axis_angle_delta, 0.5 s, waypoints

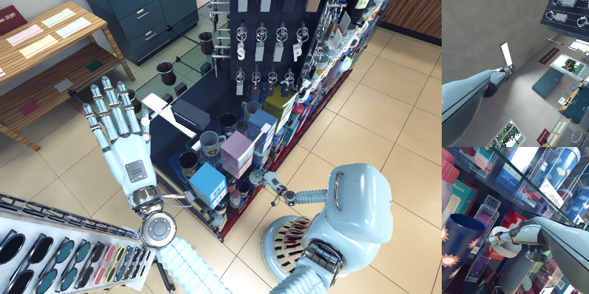R 463 -146 158, 42 0 -91, 86 -33 40, 64, tips 78 57 112, 25 144 129, 6 131 127, -9 58 72, -21 59 66. L 666 289 1019, 80 -17 -57, -47 40 -79, 54, tips 57 -141 61, 29 -204 87, 5 -218 91, -20 -206 88, -45 -176 76. Camera 301 339 1428, 35 -34 -87, -76 -64 -5

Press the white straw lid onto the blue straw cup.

right position: 1.4 7.7 2.0; rotation: -0.24 -0.03 0.97 7.3; gripper: 6.1; thumb: -0.1 0.1 0.1; index: 0.0 -0.2 0.0; middle: 0.0 -0.1 0.0; ring: 0.0 0.0 0.1; little: 0.1 0.0 0.0
left position: 0.0 0.0 0.0; rotation: 0.41 0.72 -0.55 0.2; gripper: 5.3; thumb: 0.0 0.0 0.0; index: 0.0 0.0 0.0; middle: 0.0 0.1 0.1; ring: 0.1 0.0 0.0; little: -0.1 0.0 0.1
